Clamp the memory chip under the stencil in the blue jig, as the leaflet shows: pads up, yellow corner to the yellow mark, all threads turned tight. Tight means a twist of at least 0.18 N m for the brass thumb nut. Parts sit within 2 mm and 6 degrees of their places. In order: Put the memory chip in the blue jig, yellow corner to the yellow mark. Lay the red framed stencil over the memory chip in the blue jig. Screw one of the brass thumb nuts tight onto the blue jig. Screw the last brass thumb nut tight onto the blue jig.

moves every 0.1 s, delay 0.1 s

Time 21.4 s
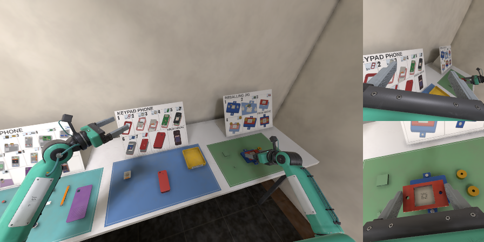C539 R605663374480569569596500528087e617643244 L432591359563508577577486438110e370636243

hold
hold
R501500506e491506510
R503501513500500501500e483511517
R503503514e482510518
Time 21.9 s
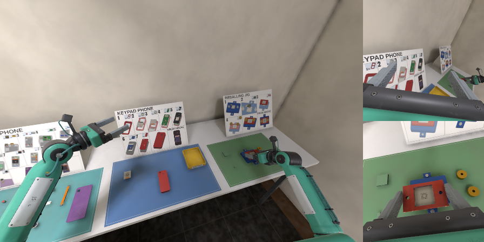C539 R605663375480569569596500528087e615644246 L432591359563508577577486438110e370636243

R503504510e486507513
Re492504508
R500500500
hold
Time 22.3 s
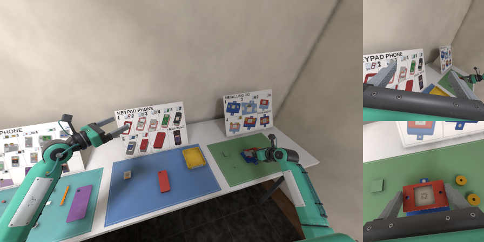C539 R607665379479569569596501528087e610647251 L432591359563508577577486438110e370636243

hold
hold
R500500499
R500501499
R500503499
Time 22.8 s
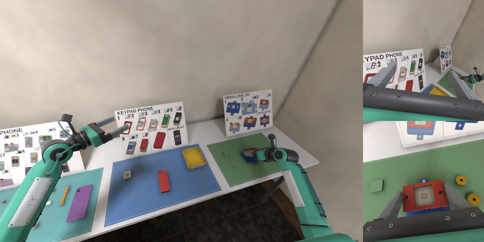C539 R607665379480569569596501528087e609647251 L432591359563508577577486438110e370636243

R500504499
R500504499
R500504499
R500504499
